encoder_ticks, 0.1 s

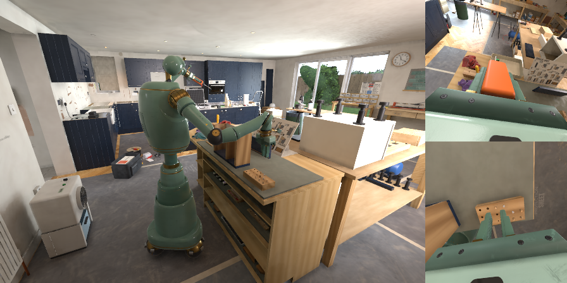R joints 27 49 1 81 93 -132 38, 438 -545 1022, 8 -3 -100, 2 -100 3, 19. L joints 25 86 23 110 108 -91 45, 443 494 1436, 88 2 -48, 1 -100 -2, 42. Torso joints 446. Base. Camera -253 -1272 1431, 41 85 -32, 90 -44 -1
2359,2605,2064,2965,3107,547,2484,19,2334,3031,2315,3297,3279,1008,2565,42,446,0,0,2048

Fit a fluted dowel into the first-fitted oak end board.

2348,2645,2014,2964,3174,546,2538,19,2335,3035,2315,3296,3281,1009,2564,32,445,0,0,2048
